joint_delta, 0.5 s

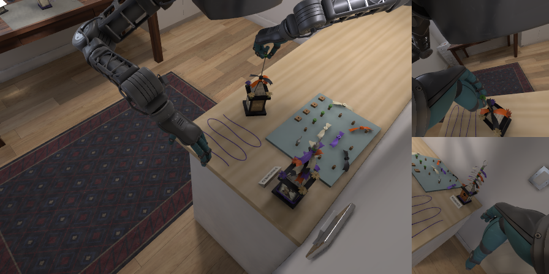R joints -24 56 23 122 76 -68 -26, 412 -385 1016, 1 0 -100, 78 63 0, 96, tips 15 -12 123, 21 106 124, 4 106 125, -13 107 122. L joints 88 29 -98 128 118 -66 -47, 192 9 1077, -14 18 -97, 78 63 0, 7, tips 14 -34 124, 24 -57 126, 6 -55 125, -10 -40 64. Torso joints 448. Base. Camera 815 -533 1612, -55 28 -79, 43 90 1

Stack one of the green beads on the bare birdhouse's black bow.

R499498497498498503498500t500500500r500500500 L459490442476434534474493t500497499i499502499m500501500r500500500 T503 B500500500
